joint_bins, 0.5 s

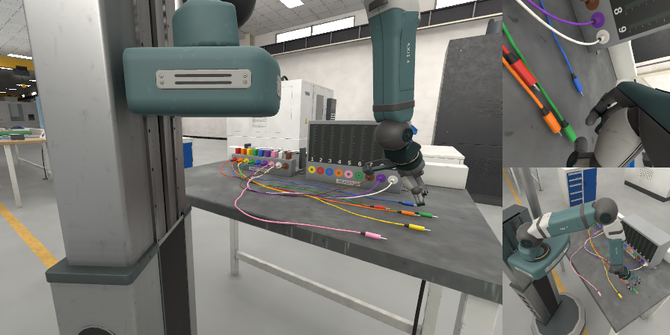R joints -25 63 108 -35 -41, 563 228 37, 38 -25 -89, 55 84 0, 11, tips 18 28 106, 18 65 107, 6 43 74. Torso joints 820. Base. Camera 129 -393 260, -5 98 -20, 100 5 0

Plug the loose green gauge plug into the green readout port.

129 149 108 127 129 31 128 128 128 128 128 128 128 128 128 128 128 128 128
